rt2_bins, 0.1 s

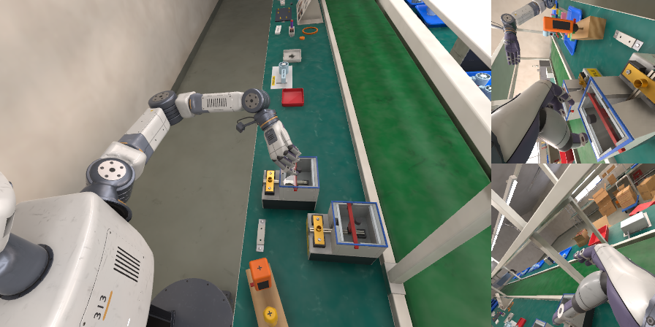R 556 -171 387, 20 97 -16, 98 -19 7, 96, tips 15 -12 123, 21 106 124, 4 106 125, -13 107 122, -28 104 102. L 547 317 195, 65 -16 -74, 24 97 -1, 38, tips 15 -11 125, 15 -83 126, 6 -44 72, -10 -40 66, -22 -39 60. Camera 419 -144 774, -3 65 -76, 99 -10 -12

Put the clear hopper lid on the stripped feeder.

0 128 128 128 128 128 128 0 128 128 128 128 128 128 128 128 128 128 128 128 128 128 128 115 126 138 128 128 128 148 128 128 128 128 128 128 128 128 128 128 128 128 128 128 128
